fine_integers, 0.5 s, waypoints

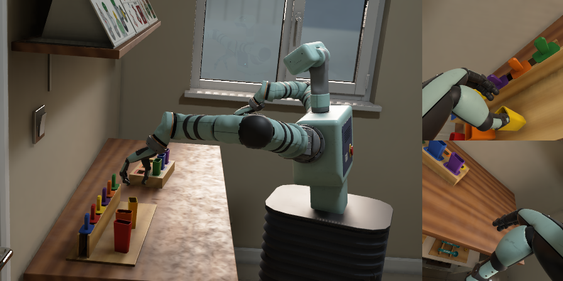R 407 -229 165, 0 0 -100, 100 0 0, 81, tips 13 -10 103, 18 89 104, 3 90 105. L 492 483 140, 0 0 -100, -83 -55 0, 33, tips 12 -17 104, 20 -62 105, 5 -62 105. Base. Camera -236 1847 691, 33 -91 -26, -93 -36 8
40659,-22934,16510,-22196,-22200,5,8060,1264,-1036,10330,1781,8899,10428,341,8963,10528,49177,48273,13982,27630,-14879,61,3303,1221,-1652,10419,1989,-6212,10500,508,-6217,10536,0,0,0

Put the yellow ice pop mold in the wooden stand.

40677,-23024,16487,-22206,-22202,-1,8060,1258,-1031,10331,1785,8896,10429,337,8960,10529,48240,51603,12939,27661,-14859,48,3311,1239,-1677,10419,1986,-6218,10498,505,-6224,10533,9,-21,-4
